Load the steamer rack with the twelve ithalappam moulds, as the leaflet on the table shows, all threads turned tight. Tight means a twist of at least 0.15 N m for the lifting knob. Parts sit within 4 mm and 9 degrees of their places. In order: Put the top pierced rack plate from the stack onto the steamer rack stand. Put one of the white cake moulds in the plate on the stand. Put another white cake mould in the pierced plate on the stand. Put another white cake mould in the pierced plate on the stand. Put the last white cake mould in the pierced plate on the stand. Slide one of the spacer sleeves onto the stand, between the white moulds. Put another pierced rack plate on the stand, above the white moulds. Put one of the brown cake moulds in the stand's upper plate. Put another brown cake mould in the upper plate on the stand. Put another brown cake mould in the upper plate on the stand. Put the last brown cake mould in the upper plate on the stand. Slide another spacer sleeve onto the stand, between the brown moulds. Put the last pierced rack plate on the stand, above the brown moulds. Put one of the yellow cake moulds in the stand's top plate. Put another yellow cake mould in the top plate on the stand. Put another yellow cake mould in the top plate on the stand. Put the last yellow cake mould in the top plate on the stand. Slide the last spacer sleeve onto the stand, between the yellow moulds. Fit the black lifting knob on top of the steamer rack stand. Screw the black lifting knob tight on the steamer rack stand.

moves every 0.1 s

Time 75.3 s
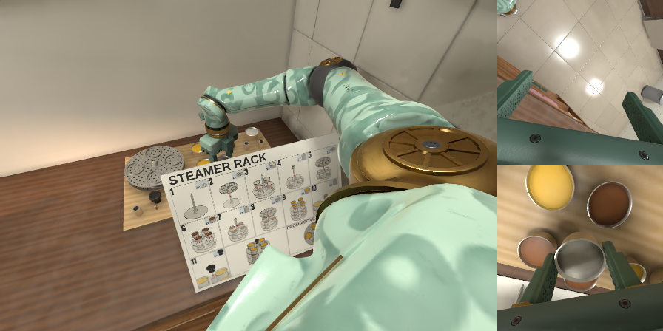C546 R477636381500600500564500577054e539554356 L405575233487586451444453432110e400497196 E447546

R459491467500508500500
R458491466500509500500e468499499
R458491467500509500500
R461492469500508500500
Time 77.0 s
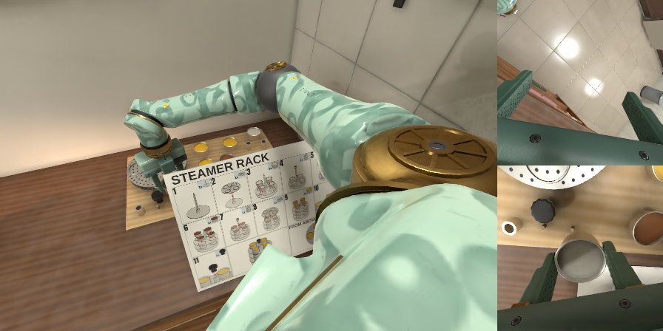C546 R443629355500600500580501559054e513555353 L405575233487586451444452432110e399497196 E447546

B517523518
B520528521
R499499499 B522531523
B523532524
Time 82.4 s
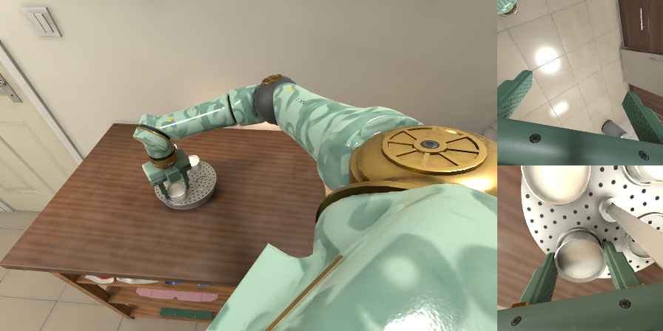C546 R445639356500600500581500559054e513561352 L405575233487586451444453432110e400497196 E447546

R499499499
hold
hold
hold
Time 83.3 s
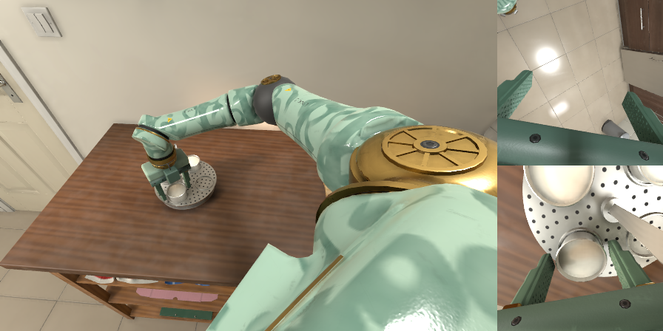C546 R444639356500600500581500559066e513561352 L405575233487586451444453432110e400497196 E447546

R501487499
R500476500
R500466500
R500457500
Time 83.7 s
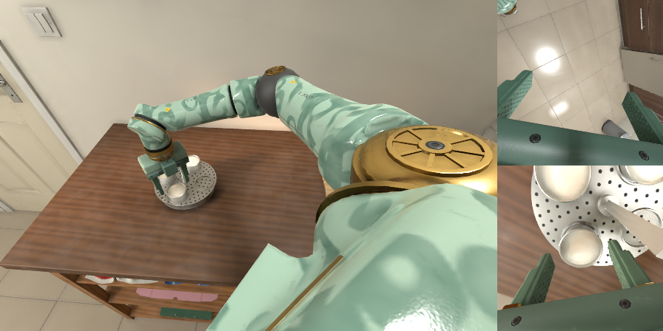C546 R444630356500600500581500559066e514556353 L405575233487586451444453432110e400497196 E447546

R500450499
R501446501
R504445504500501500500
R511456514502502502500
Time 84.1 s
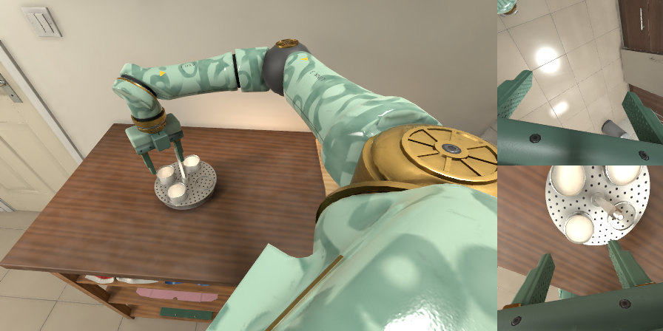C546 R444612357500600500581500559066e517545356 L405575233487586451444453432110e400497196 E447546

R521474529506504504500
R530489541508506505500
R533497545508507505500
R533500545509506505500
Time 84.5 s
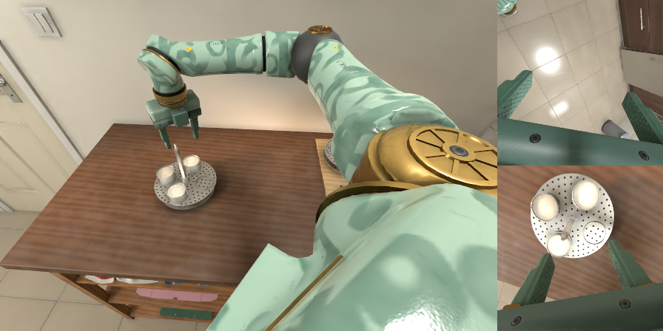C546 R455602372493599510585500553066e531542357 L405575233487586451444453432110e399497196 E447546

R532501544509506505500
R532500544509507505500
R532500545510507504500
R533500545510506504500
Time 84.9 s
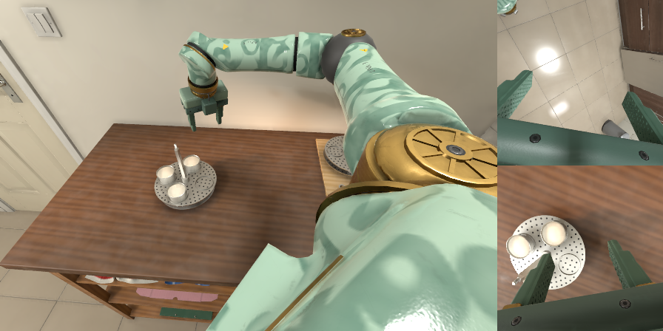C546 R469602391488596524590500544066e545543357 L405575233487586451444453432110e399497196 E447546

R533500546510506504500
R533500546510506504500
R533501545511506504500
R533500545511507504500
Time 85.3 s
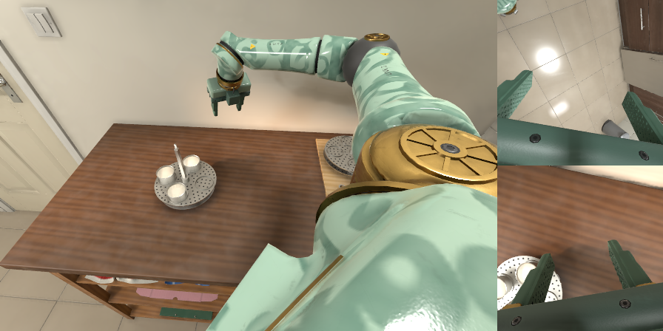C546 R481602408485592537593500537066e554544355 L405575233487586451444453432110e399497196 E447546

R533500545510507504500
R532500545510507503500
R532500545511506503500
R529509540510505503500
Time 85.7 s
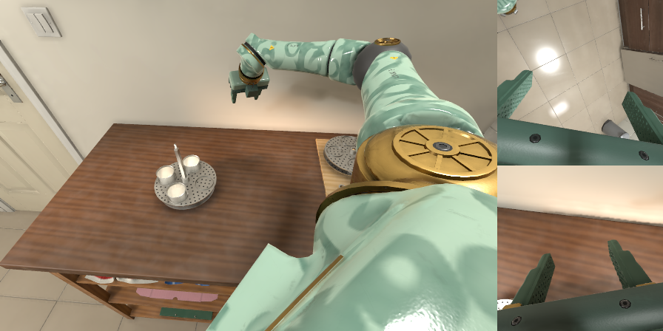C546 R494603427485585551596500528066e558546353 L405575233487586451444453432110e399497196 E447546

R523524531508505502500
R514539520506503501500e490509502
R506549509e486514503
R501550502
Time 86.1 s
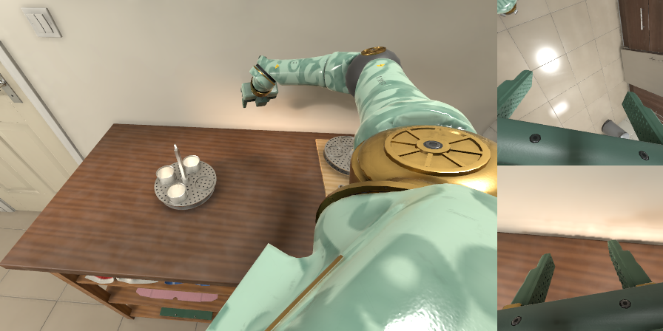C546 R503617439486579560597500523066e555550354 L405575233487586451444453432110e399497196 E447546

R499548498
R499539498
R499529498
R499517499
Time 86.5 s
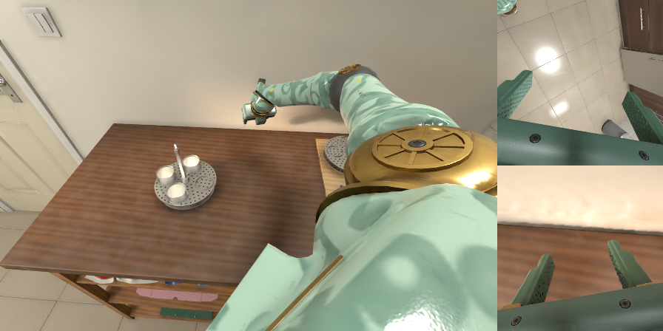C546 R503634439486579560597500523066e549558354 L405575233487586451444453432110e400497196 E447546

R499507499
hold
hold
hold
hold
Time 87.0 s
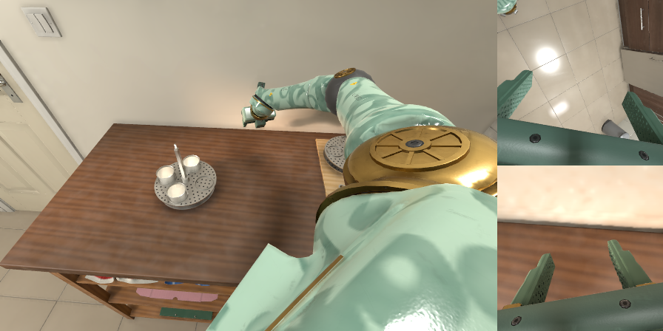C546 R503636439486579560597500523066e548559354 L405575233487586451444453432110e399497196 E447546

Re497494502
Re494491504
R500499500e494489503
Re494492503
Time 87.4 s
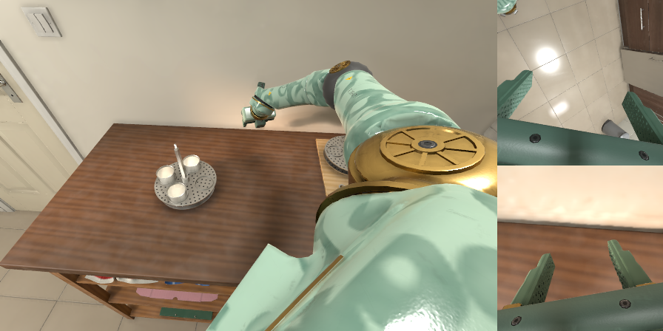C546 R503636439486579560597500523066e547555355 L405575233487586451444453432110e400497196 E447546

Re493491503
Re493491503
R501499500
hold
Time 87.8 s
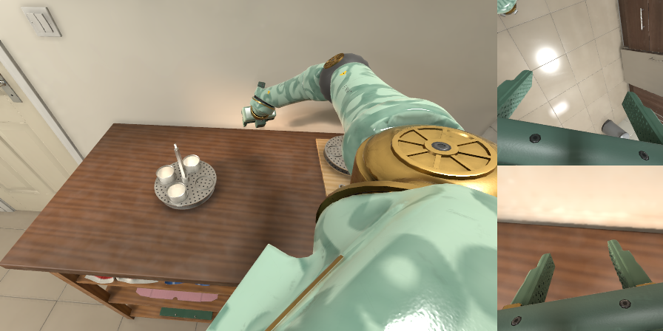C546 R503636439486579560597500523066e545552356 L405575233487586451444453432110e400497196 E447546

hold
hold
B498498498
B493494494
B486489489
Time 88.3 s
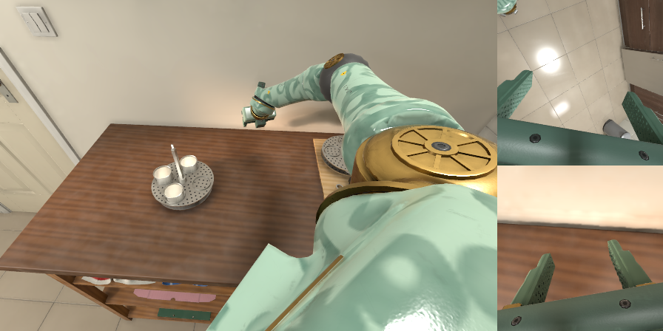C546 R503636439486579560597500523066e544552356 L405575233487586451444453432110e400497196 E447546

B480484485
B475480481
B470476477
B467474474
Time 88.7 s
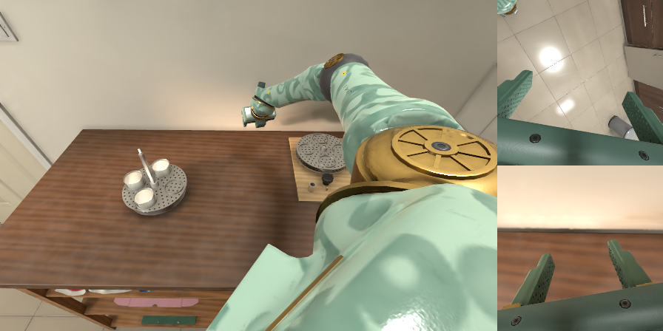C546 R503636439486579560597500523066e541552356 L405575233487586451444453432110e398497195 E447546

B465473473
B464472473
B465472473
B468474475
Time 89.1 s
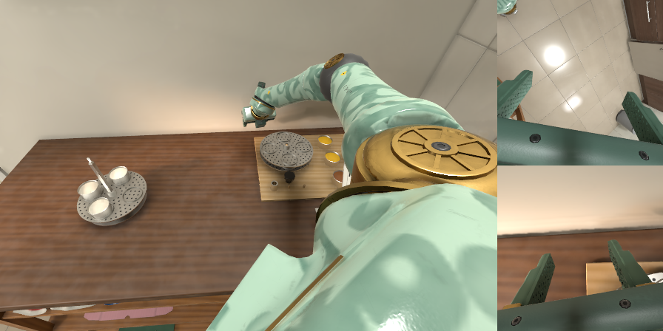C546 R503636439486579560597500523066e541552356 L405575233487586451444453432110e397497195 E447546

B471477477
B475481481
B481485485
B487490490
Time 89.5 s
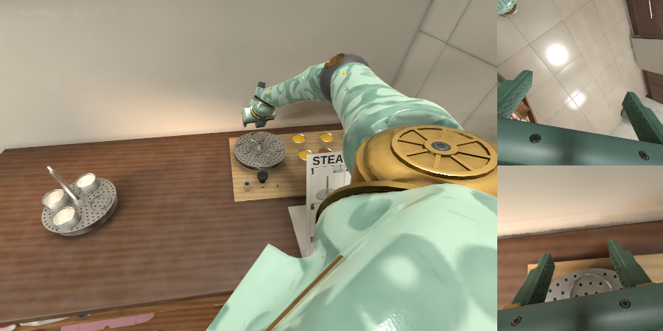C546 R502636439486579560597500523066e542552356 L405575233487586451444453432110e398497196 E447546

B494495495
B497496497
B495493495
B490488490
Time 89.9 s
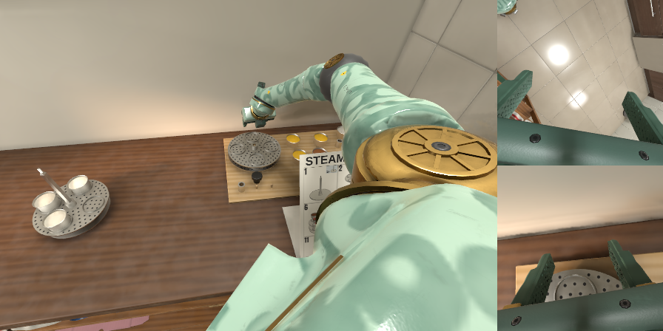C546 R503636439486579560597500523066e545552356 L405575233487586451444453432110e400497196 E447546

B485482485
B480477481
B477474478
B475471476
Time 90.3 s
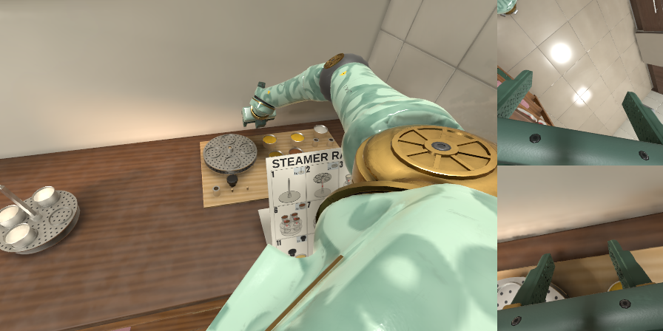C546 R503636439486579560597500523066e541552356 L405575233487586451444453432110e398497195 E447546

B473468474
B472467473
B472468473
B473469474
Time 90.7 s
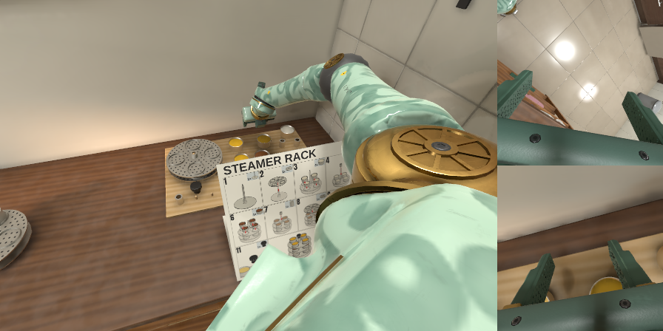C546 R503636439486579560597500523066e544552356 L405575233487586451444453432110e399497196 E447546

B475471476
B479475480
B483479483
B487484487
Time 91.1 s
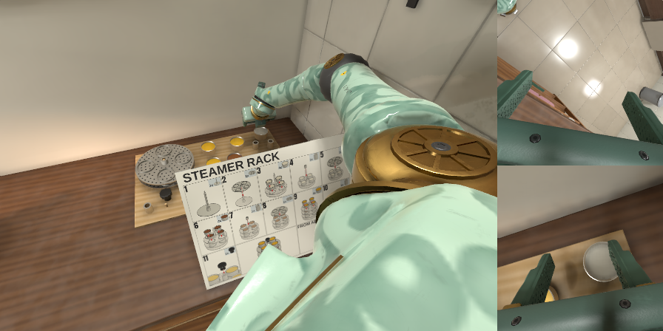C546 R503636439486579560597500523066e542552356 L405575233487586451444453432110e398497195 E447546

B491490491
hold
hold
hold
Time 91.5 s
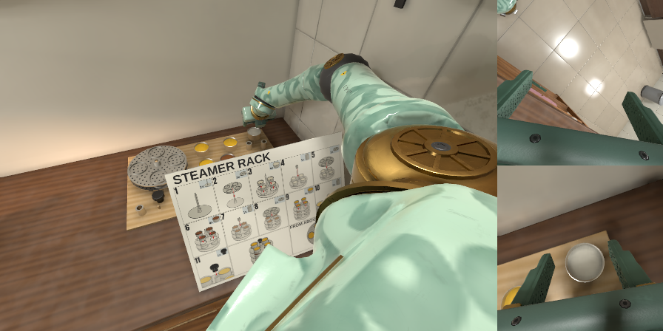C546 R503636439486579560597500523066e545552356 L405575233487586451444453432110e400497196 E447546

hold
hold
hold
hold
